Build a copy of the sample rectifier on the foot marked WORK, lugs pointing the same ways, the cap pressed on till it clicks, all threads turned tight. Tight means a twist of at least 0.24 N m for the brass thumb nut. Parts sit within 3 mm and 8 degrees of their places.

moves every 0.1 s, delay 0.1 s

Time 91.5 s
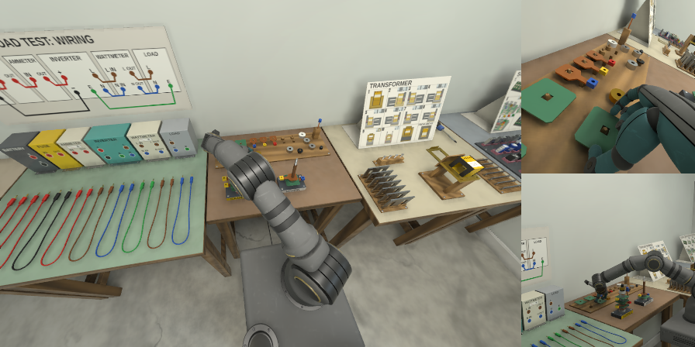C552 R478649394494592539599500515031t513509594i513569595m505537561e494577308 E490552

Rm500500497
Ri501495497
Rm500500497
hold
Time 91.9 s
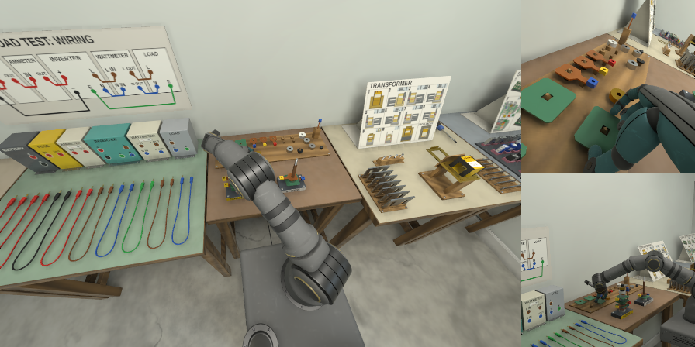C552 R478649394494592538599500515032t513509593i513569593m505537556e494577309 E490552

Rm500500497
hold
R500498500
R500496500t500506499m500501498
R500495500
hold
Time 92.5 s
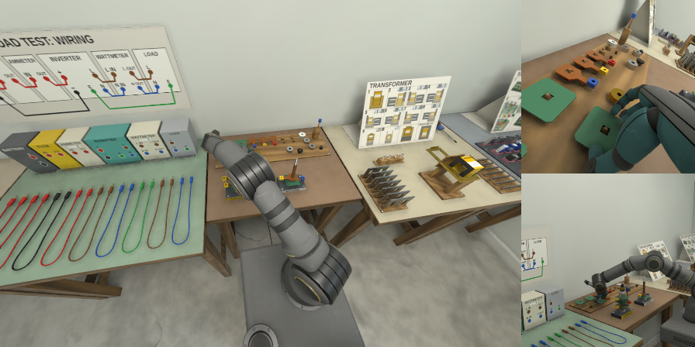C552 R478649394494592538599500515032t513509593i513569593m505537553e494577308 E490552

hold
hold
hold
R501496501
R502492500
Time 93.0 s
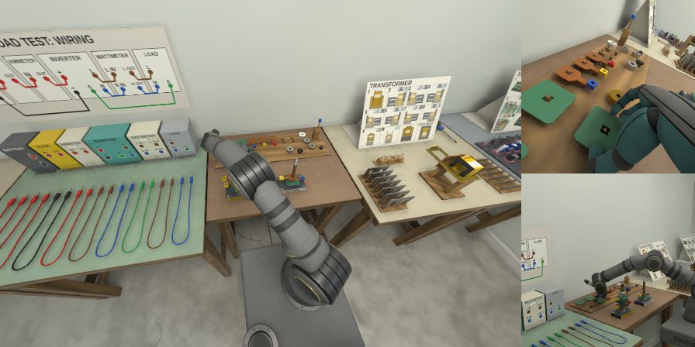C552 R478648394494592538599500515032t513509593i513570593m505538553e495577308 E490552

R504482500500497501500
R508473498500494500500
R513464497500488500500
R519460494500484500500
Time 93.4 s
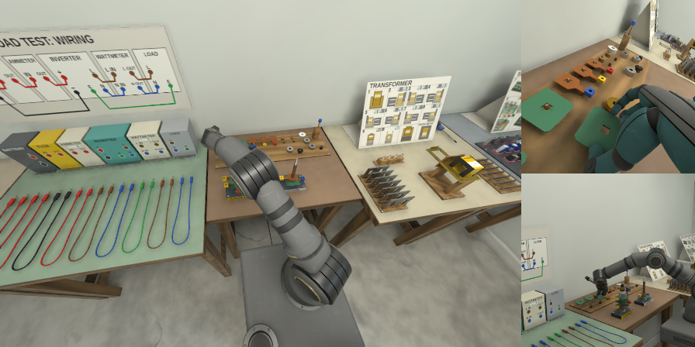C552 R480641393492592538598500521032t513509593i513570593m505538553e497571305 E490552

R523459493500479500500
R526460491500477500500
R527462489500476500500
R528464488500476500500
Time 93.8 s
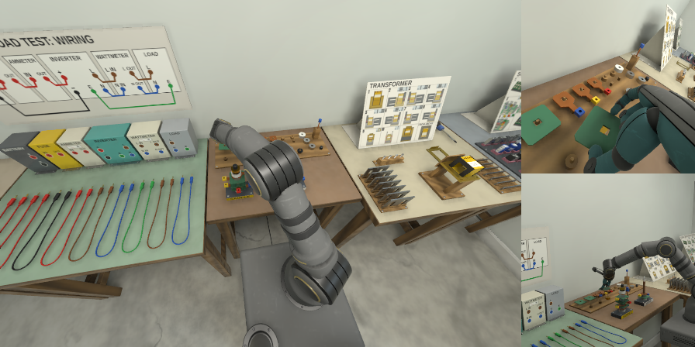C551 R488622395482592535589500545032t513509593i513570593m505538553e511551301 E490552

R528467487500476500500
R529469486500477500500
R529471485500476500500
R530472484500476500500
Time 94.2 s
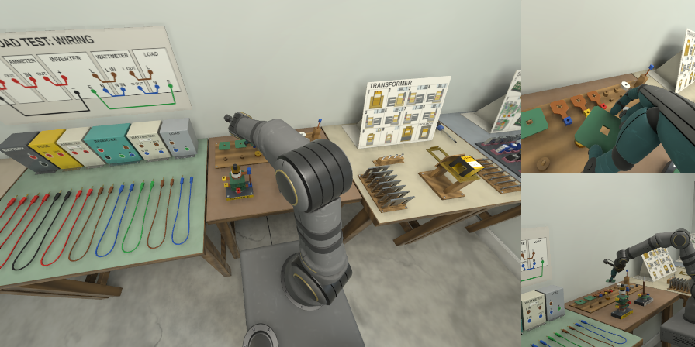C551 R497611390473592529574500568032t513509593i513570593m505538553e523543290 E490552

R531474483500476500500
R531476482500476500500
R532478481500476500500
R532480479500476500500
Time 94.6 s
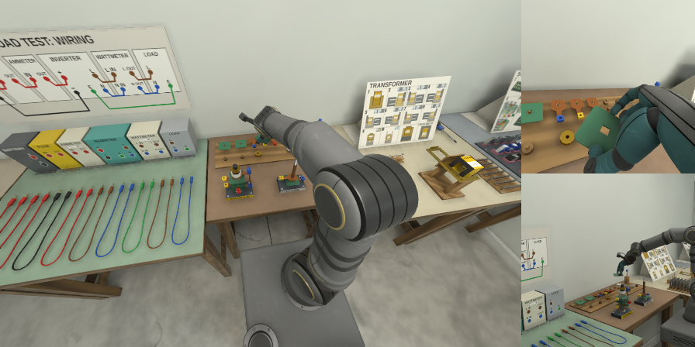C551 R507603384466592521552500585032t513509593i513570593m505538553e534539279 E490552

R534483477499476500500
R534486475499476499500
R535490473500475499500
R535493471500475500500
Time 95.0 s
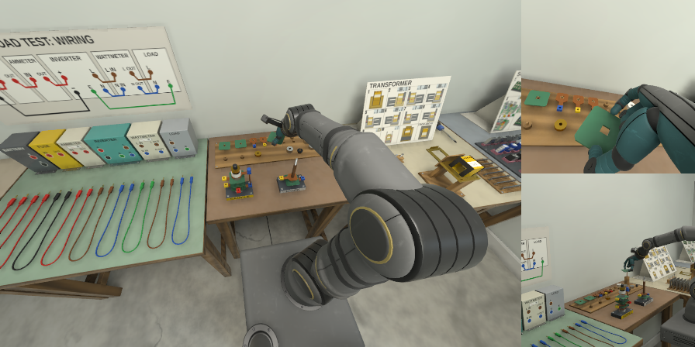C551 R518598376463592511528500596032t513509593i513570593m505538553e542539269 E490552

R535499469500475500500
R534505468500476500500e538511479
R529512470500478500500
R524517474499480500500
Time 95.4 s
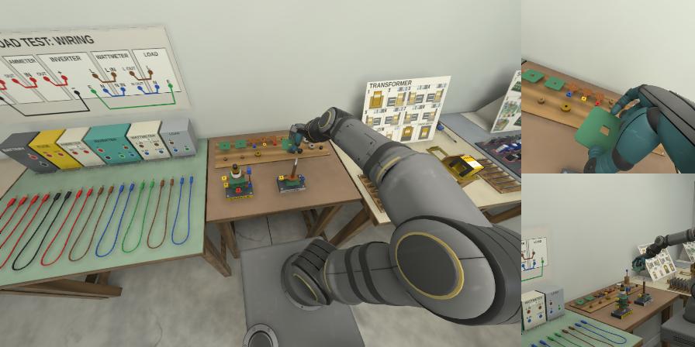C551 R529599365461592501501500600032t513509593i513570593m505538553e554542262 E490552

R516519482499484500500
R510517490499487499500
R505512495
R502506499
